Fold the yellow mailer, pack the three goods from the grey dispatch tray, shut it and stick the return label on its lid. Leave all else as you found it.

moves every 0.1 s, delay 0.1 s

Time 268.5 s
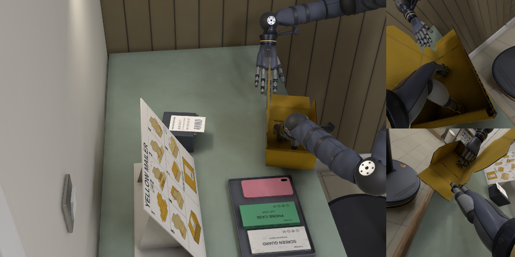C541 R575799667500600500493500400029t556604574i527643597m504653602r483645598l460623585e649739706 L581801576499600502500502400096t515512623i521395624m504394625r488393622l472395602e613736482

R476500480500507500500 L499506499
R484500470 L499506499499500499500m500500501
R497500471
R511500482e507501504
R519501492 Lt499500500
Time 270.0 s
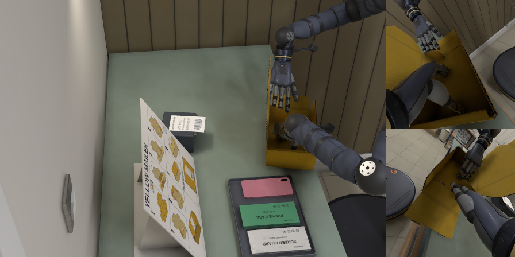C541 R584799639500600500485500401029t556604574i528643597m504653603r483643600l460623585e652744703 L581801576499600503500503400096t515513623i521395624m504394625r488393622l472395602e613736482

R513502518498506500500 Lm499498501
R524503542498509501500r498502497
R530503549497510501500r499501499
R533503542496511501500
R537504529496512501500
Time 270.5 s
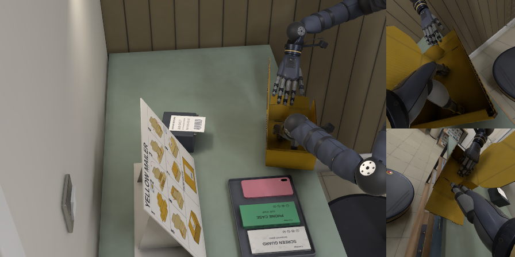C541 R594799652498600496473496404029t556604574i527643597m504653602r482646597l460623585e665741710 L581801577499600503500503400096t515513623i521395624m504394625r488393622l472395602e613736482

R543505514497514501500
R550505501496516501500 Lt500498500
R554505493495516502500
R555506491496516502500 Lt500497500
R547505487496515502500 Lt500496501m500498500
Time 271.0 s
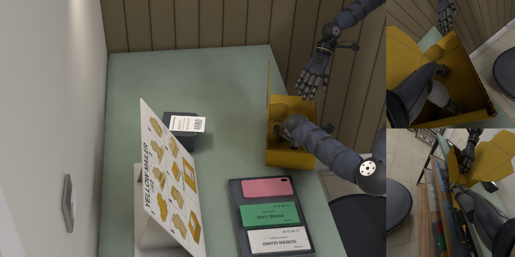C541 R619802655493599490448488416029t556604574i527643597m504653602r482645597l460623585e690726721 L581801576499600503500503400096t515512622i521395624m504394625r488393622l472395602e613736482

R536503480496513502500
R522502472497510501500 Lt500496501
R509502466499507500500
R492502473500504500500
R474501488
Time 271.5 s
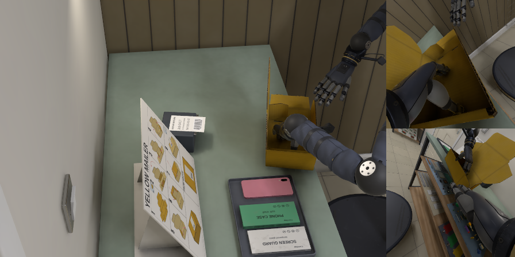C541 R633803641488598487433482428029t556604574i527643597m504653602r482645597l460623585e706726716 L581801576499600503500503400096t515511623i521395624m504393625r488393622l472395602e613736482

R464501497r500501499 L500505501m500500501
R462501495
R466500488 Lm500500501
R471499480m499499501r500499501
R478499474 Lm499500501
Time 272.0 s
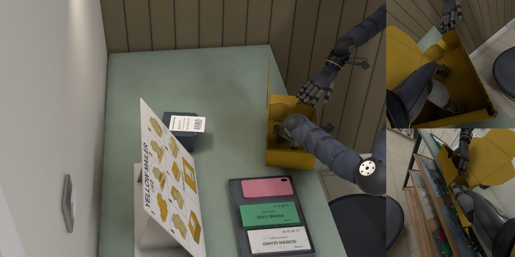C541 R615803636488598487433482428029t556604574i527643597m505653602r482646596l460623585e698741710 L581801576499600503500503400096t515510623i521395624m504393625r488393622l472395602e613736482

R484498470m499501500
R495498484501501500500m500501499 Lt501498500
R510497513502500499500i501502498
R518498536
R518499543501500498500
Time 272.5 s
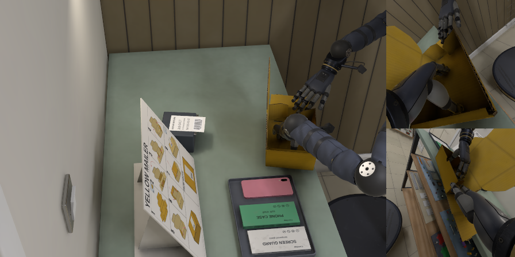C541 R613802632489599489432484428029t556604574i526644597m504653602r482645597l460623585e694749703 L581801576499600503500503400096t515510622i521395624m504393625r488393622l472395602e613736482

R506500542502500497500
R490502540504498496500i500499501
R478503539505496495500
R471504538506496495500 Lt501499501
R475502529504497496500
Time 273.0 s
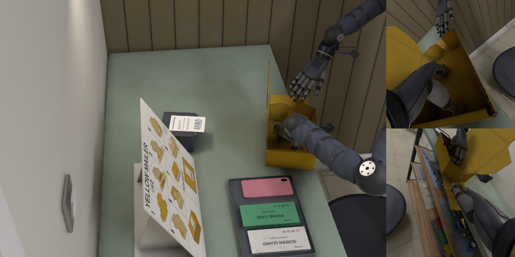C541 R611803654495600494434493425029t556604574i527643597m504653602r482645597l460623585e692732717 L581801576499600503500503400096t515509622i521395624m504394626r488393622l472395602e613736482

R487501514
Lm500499500
hold
hold
hold
hold
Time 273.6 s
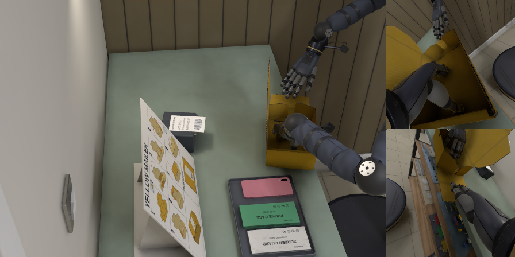C541 R607803660498600497435496424029t556604574i527643597m504653602r482645597l460623585e687732718 L581801576499600502500502400096t516509623i521395624m504394625r488393622l472395602e613736482

hold
R498505500501500500500 L506495504499502499500
R496510500502500499500 L512485508499504499500
R495512500502500498500 L513476511499505500500t500502500
R496510500502499499500 L513473513499505500500t499503500
R498506500 L510468524t499503500e485498512
